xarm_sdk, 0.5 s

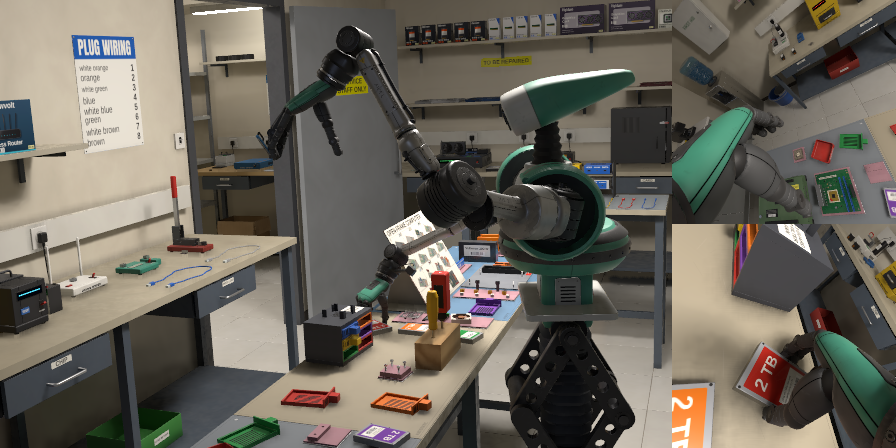R 470 -504 19, 0 -1 -100, 78 63 0, 64, tips 15 8 125, 23 86 126, 6 86 125, -10 40 58, -21 40 53. L 483 330 624, 0 0 -100, -100 1 0, 96, tips 15 12 123, 21 -106 124, 4 -106 125, -13 -107 122, -28 -104 102. Base. Camera 192 1880 763, 15 -97 -18, -99 -15 -6
right.set_servo_cartesian([470.0, -504.1, 18.8, -179.8, 0.2, 129.1])
right.set_gripper_position(564)
right.move_thumb(15.2, 7.5, 124.8)
right.move_index(23.3, 86.2, 125.5)
right.move_middle(5.8, 86.2, 125.3)
right.move_ring(-9.6, 40.3, 57.9)
right.move_little(-21.5, 40.2, 53.1)
left.set_servo_cartesian([482.7, 330.3, 624.2, 179.9, -0.3, -90.5])
left.set_gripper_position(850)
left.move_thumb(15.1, 12.0, 123.1)
left.move_index(21.1, -105.7, 124.2)
left.move_middle(4.0, -106.2, 125.3)
left.move_ring(-12.5, -106.9, 121.6)
left.move_little(-28.1, -104.4, 102.2)
base.move(0.0, 0.0, 0.0)

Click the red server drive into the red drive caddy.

right.set_servo_cartesian([472.0, -484.0, 86.8, -179.8, 0.3, 114.2])
right.set_gripper_position(435)
right.move_thumb(17.8, 46.3, 116.8)
right.move_index(22.3, 66.3, 123.5)
right.move_middle(5.4, 65.7, 121.3)
right.move_ring(-10.4, 42.4, 56.0)
right.move_little(-21.5, 41.5, 50.8)
left.set_servo_cartesian([482.1, 330.9, 624.3, 180.0, -0.3, -90.5])
base.move(0.0, -0.1, 0.0)
